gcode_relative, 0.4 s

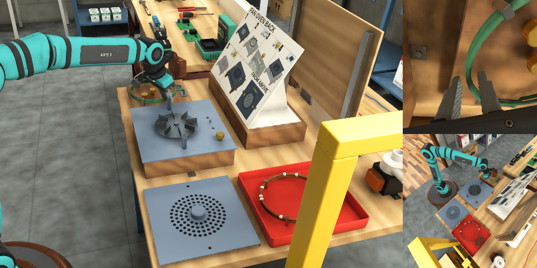R 814 51 895, 34 -1 -94, 2 100 0, 23. Camera 26 -944 1649, 57 58 -59, 73 -68 3

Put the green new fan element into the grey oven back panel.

G91 G1 X0.0 Y0.0 Z0.0 A0.0 B0.0 C0.0 S0.8
